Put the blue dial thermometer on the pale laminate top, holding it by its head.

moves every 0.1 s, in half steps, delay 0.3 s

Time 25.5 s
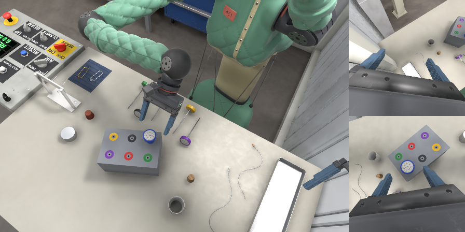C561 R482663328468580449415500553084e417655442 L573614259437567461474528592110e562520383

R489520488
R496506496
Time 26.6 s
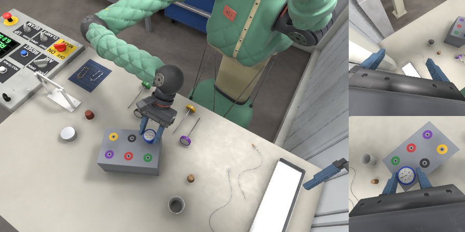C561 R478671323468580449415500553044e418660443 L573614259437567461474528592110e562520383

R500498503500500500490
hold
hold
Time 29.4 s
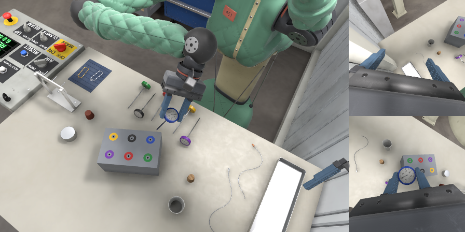C561 R499642326467578447409458494044e422629430 L573614258437567461474528592110e562520384

R580530517529430552500
R577538517529430552500
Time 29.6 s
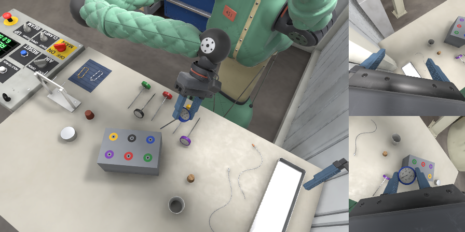C561 R508643327467577446423445468044e425623427 L573614258437567461474528592110e562520383

R574544516529430552500
R570552518529430552500
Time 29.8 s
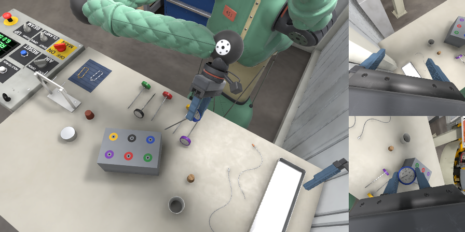C561 R516646329466576445446436445044e429617423 L573614258437567461474528592110e562520383

R566556516529430552500
R559562514530430554500
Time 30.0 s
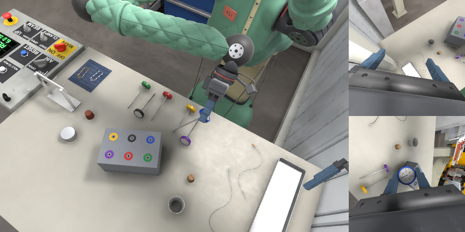C561 R524650330465576444474435428044e433611419 L573614258437567461474528592110e562520384

R552568512530430554500
R546582512530432554500
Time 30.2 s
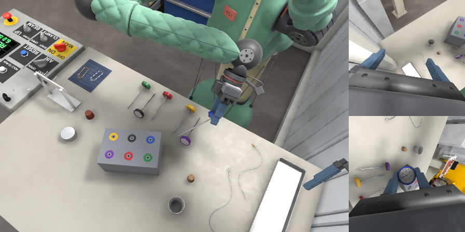C561 R532656332465575443505441419044e438606415 L573614258437567461474528592110e562520384

R540596512529436552500
R533606510523448544500
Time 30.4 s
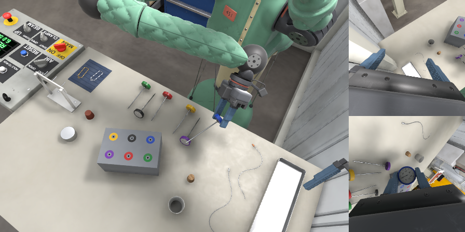C561 R538662333465574442535454419044e443602411 L573614258437567461474528592110e562520384

R526614508518458535500
R514600506510476520500
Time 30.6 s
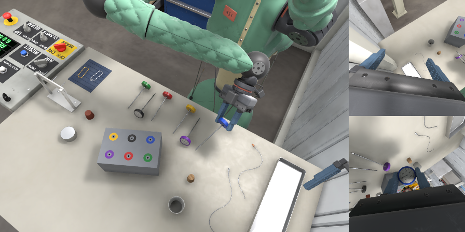C561 R543671333465573442562472427044e448599407 L573614258437567461474528592110e562520384

R507578505505490509500
R501550504
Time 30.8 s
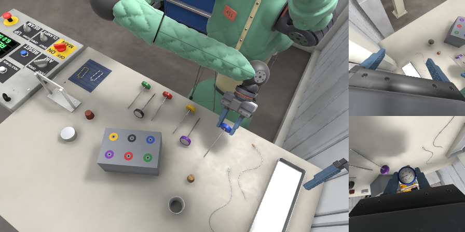C561 R546682334464572441579489439044e454598402 L573614258437567461474528592110e562520384

R501536504
R500518503
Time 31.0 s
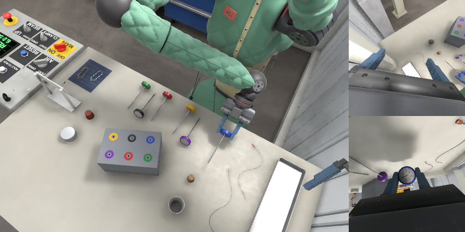C561 R548695335464572441585500448044e459603397 L573614258437567462474528592110e562520384

R500508503
R500502503
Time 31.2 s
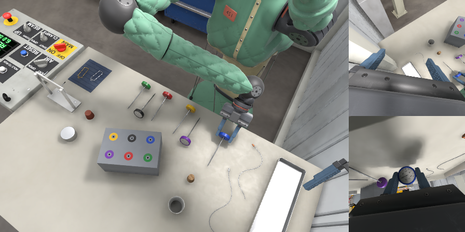C561 R548699335464572441585500448044e459605396 L573614258437567461474528592110e562520384

hold
hold
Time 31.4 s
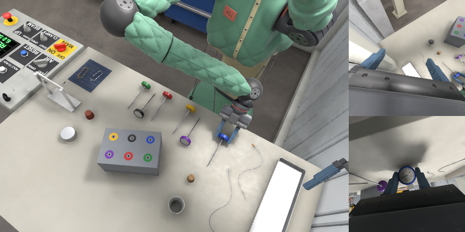C561 R548702335464572441585500448044e460606396 L573614259437567461474528592110e562520384

R500498503500500500500
hold
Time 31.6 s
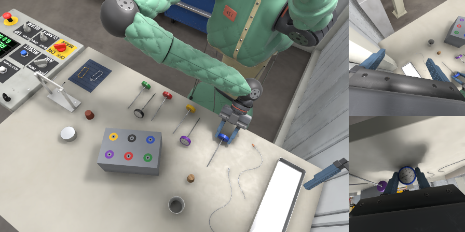C561 R548702335463572440585500448044e460606396 L573614258437567461474528592110e562520384

hold
hold
R500496503
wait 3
R500498503499500501531
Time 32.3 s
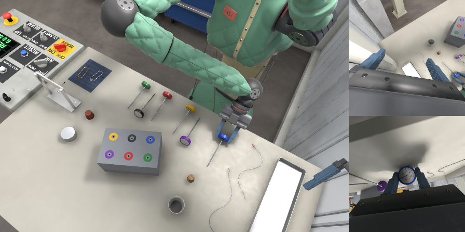C561 R548702335464572441585500448044e460606396 L573614258437567461474528592110e562520384

hold
R500496503500500500500
hold
